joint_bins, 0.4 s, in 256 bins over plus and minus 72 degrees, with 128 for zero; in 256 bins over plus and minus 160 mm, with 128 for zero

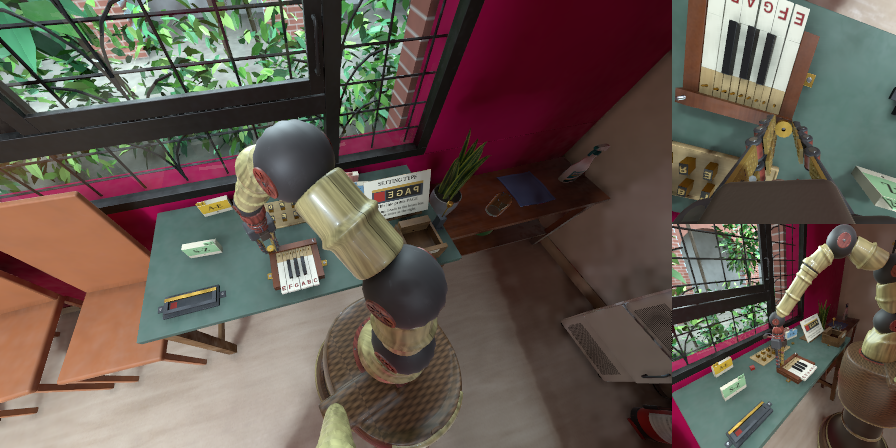R joints -19 15 38 92 0 34 -167, 536 174 76, 0 0 -100, -10 100 0, 26. Torso joints 247. Base. Camera 39 161 905, 47 -26 -84, -48 -88 0

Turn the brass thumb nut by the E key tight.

128 128 128 128 128 128 212 31 128 128 128 128
